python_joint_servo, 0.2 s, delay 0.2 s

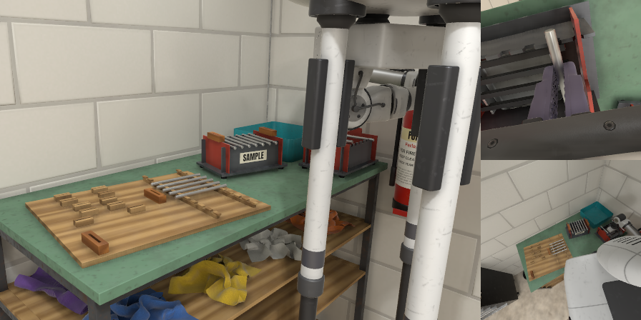R joints 103 93 -82 120 97 -95 -2, 545 -280 126, 0 0 -100, -35 94 0, 9. Torso joints 687. Base. Camera -523 687 413, 85 -46 -26, -47 -88 2
arm.servo_j([1.795, 1.625, -1.430, 2.103, 1.688, -1.665, -0.036])
arm.gripper.move(0.009)
torso.move(0.687)
base.move(0.000, 0.000, 0.000)

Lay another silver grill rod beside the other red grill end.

arm.servo_j([1.795, 1.601, -1.456, 2.111, 1.654, -1.646, -0.033])
arm.gripper.move(0.000)
